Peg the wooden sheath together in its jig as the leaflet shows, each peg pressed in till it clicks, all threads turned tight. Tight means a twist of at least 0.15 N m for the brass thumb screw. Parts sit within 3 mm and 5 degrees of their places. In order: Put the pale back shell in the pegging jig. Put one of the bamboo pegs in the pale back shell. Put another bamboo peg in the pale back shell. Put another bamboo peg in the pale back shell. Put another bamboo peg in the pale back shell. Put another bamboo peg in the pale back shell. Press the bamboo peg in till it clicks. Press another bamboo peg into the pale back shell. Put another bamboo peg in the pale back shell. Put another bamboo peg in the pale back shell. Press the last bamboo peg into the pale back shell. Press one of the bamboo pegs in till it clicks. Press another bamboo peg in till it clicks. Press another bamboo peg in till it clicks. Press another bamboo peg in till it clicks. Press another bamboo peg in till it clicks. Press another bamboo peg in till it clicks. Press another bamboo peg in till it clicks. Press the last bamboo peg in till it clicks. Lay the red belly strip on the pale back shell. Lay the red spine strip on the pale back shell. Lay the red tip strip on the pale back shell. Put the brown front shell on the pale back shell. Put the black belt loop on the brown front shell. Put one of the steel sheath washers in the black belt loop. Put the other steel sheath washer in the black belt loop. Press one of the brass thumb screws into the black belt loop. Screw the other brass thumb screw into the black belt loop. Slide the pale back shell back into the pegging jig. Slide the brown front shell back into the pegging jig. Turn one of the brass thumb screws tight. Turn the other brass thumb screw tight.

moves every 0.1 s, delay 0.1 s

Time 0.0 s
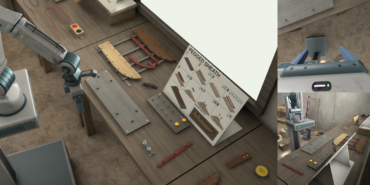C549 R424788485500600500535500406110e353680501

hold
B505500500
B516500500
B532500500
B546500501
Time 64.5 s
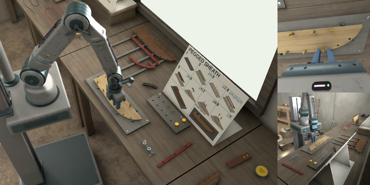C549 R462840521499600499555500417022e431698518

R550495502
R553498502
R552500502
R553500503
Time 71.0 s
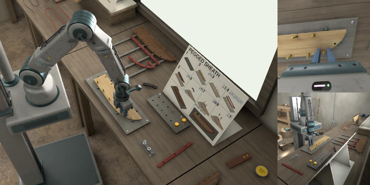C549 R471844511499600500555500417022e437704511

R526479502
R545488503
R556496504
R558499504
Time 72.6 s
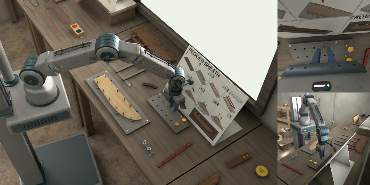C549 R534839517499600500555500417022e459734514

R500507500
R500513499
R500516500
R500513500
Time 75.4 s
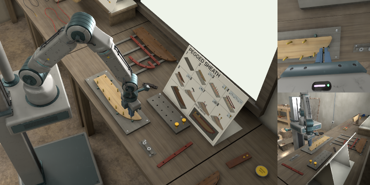C549 R481839506500600500555500417005e436704508

hold
hold
R501502500
R501505500
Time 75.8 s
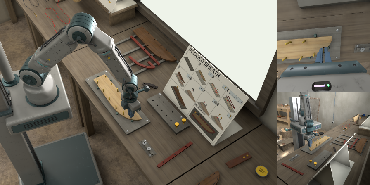C549 R481840506500600500555500417005e437704508

R501506500
R500506499
R500506499
R500507500
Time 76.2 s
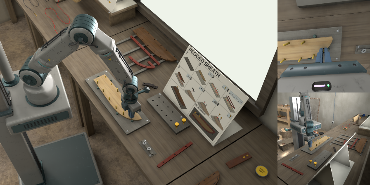C549 R481842506500600500555500417005e439706507

R500509500
R500510500
R500509499500499501500
hold
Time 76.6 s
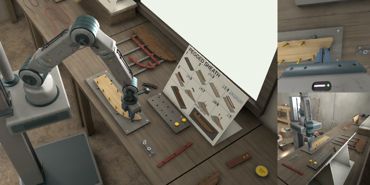C549 R481844506500600500555500417005e440707507

hold
hold
R500501499
R500500499500500500517
hold
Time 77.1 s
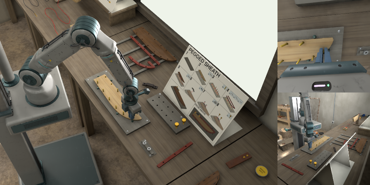C549 R481844506499600500556501417005e440708507

R500499500
hold
R500498500
R500493500
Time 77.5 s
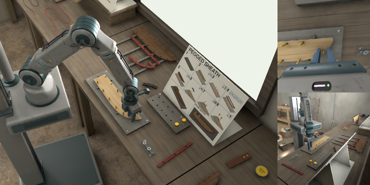C549 R481844506499600500556501417022e440707507

R500486500
R499482500
R500484500
R500491500
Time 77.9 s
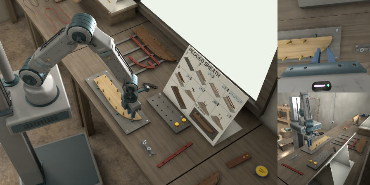C549 R481839506499600500556501417022e437704507

hold
hold
R500500500500500500478
hold
hold
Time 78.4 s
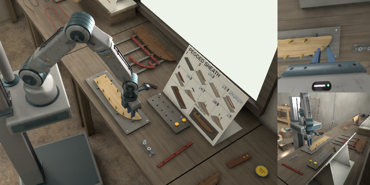C549 R481837506499600500556501417014e436703507

hold
hold
R500502500
R500504500
R500506500
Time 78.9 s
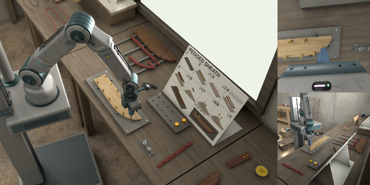C549 R481838506499600500556501417000e436703507

R500507500
R500507500
R500506500
R500507500
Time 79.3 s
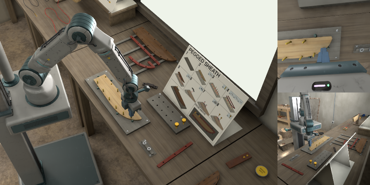C549 R481839506499600500556500417000e437704507

R500508500
hold
hold
R497498501
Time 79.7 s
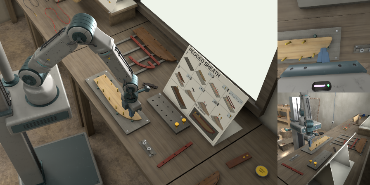C549 R481840506499600500556500417000e438705507

R493491503
R484490508
R475494513
R477501513
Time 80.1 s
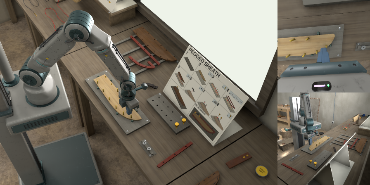C549 R477837508499600500556501417000e435702508

R484505509
R493507504
R498507501
R499509500
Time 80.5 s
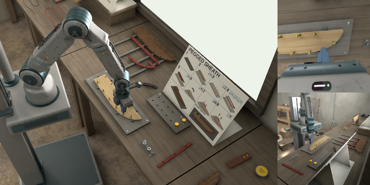C549 R471839511499600500556500417000e433700511

R500511500
hold
hold
hold
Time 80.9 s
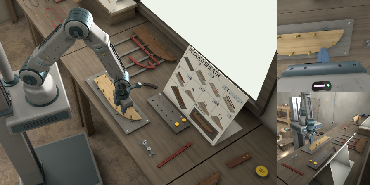C549 R471840511500600500556500417000e434701511

R496498502
R492491506
R484490516
R477494525
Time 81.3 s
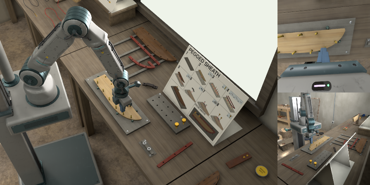C549 R469838513499600500556501417000e432700512

R478501523
R485505515
R493507507
R498508503
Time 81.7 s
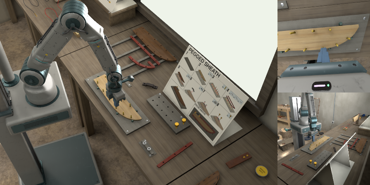C549 R461838521499600500556500417000e429697517

R500508501
R500510500
R500509499
hold
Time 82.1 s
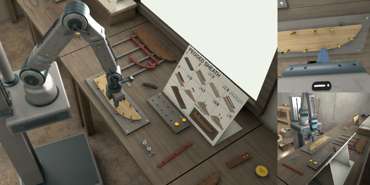C549 R461840521499600500556500417000e431698518

hold
hold
hold
R497498504
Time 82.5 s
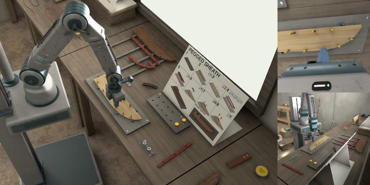C549 R461840521499600500556500417000e431698518

R493491510
R484490524
R477494534
R479501532
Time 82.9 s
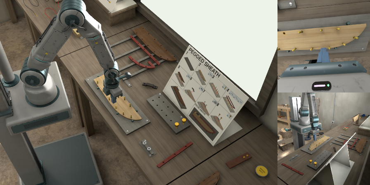C549 R456837528499600500556501417000e428696521

R486505522
R493507510
R497508503
R500508500
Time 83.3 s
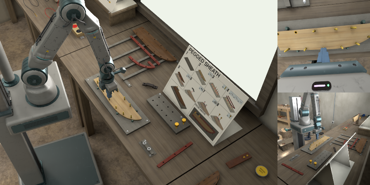C549 R451839536499600500556500417000e426696529

R500508500
hold
hold
hold
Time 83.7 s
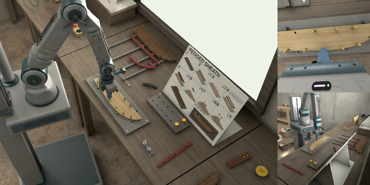C549 R451840536499600500556500417000e428696529

R497498504
R493490511
R486490525
R479495535
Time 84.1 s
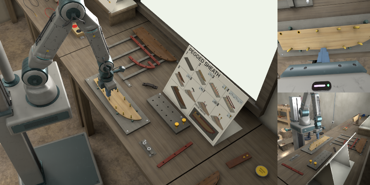C549 R450837539499600500556501417000e425695530

R481502533
R487505523
R494507510
R497508503
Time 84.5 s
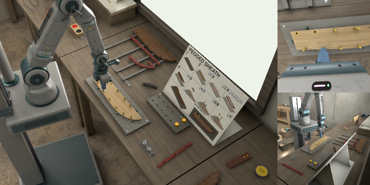C549 R443838551499600500556500417000e421694540

R500508501
R500507500
hold
R500507500
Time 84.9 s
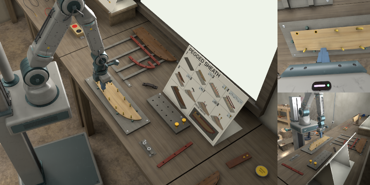C549 R442840551499600500556500417000e423696541

hold
hold
hold
R497498503
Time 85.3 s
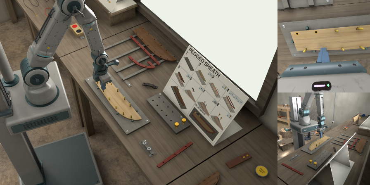C549 R442840551499600500556500417000e423696541

R493490510
R486490524
R479495535
R480502533
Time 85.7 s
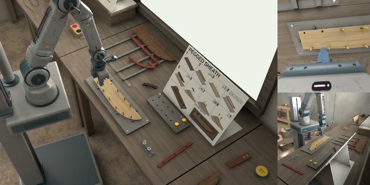C549 R438837557499600500556500417000e418694543

R486505523
R494506511
R498507504
R500508501
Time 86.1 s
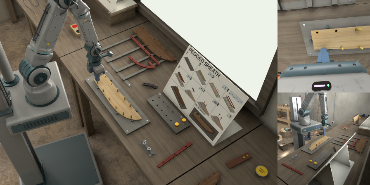C549 R433839566499600500556500417000e415695552

R500510499
R501508499
hold
hold
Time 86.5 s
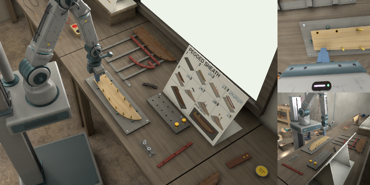C549 R433840566499600500556500417000e416696553

hold
R502498498
R507490496
R520490489
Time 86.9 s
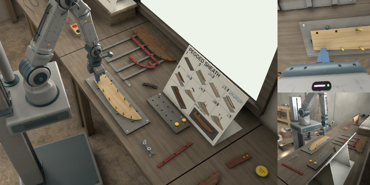C549 R434839566499600500556500417000e416695552

R532494482
R540500478
R542500477
R540500477
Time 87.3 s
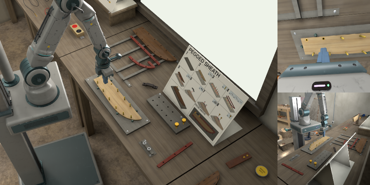C549 R447837559499600500556501417000e420695545

R537500479
R528503485
R518505491
R508507496
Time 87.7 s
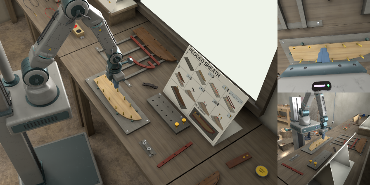C549 R461838551499600500556501417000e427698538

R503508498
R500508499
R499510500
R499509500
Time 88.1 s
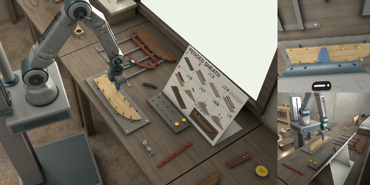C549 R462840550499600500556500417000e430700538

hold
hold
R502498496
R506491490
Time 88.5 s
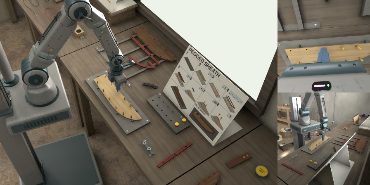C549 R462840550499600500556500417000e430700538

R515490477
R522495466
R521502468
R515505478
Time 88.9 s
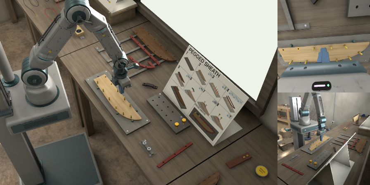C549 R469837540499600500556501417000e431699531

R506507489
R503507496
R500509499
R499511500
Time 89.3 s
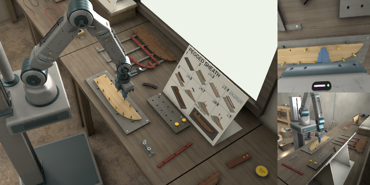C549 R472839536499600500556501417000e434701527

hold
R499507500
hold
hold
R501498498
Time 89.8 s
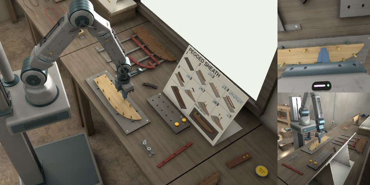C549 R472840536499600500556500417000e435702528

R504491493
R512490482
R517495472
R518502474
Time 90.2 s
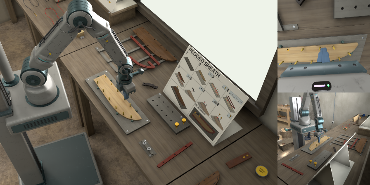C549 R475837531499600500556500417000e434701525

R512505482
R506506492
R502507497
R500509500
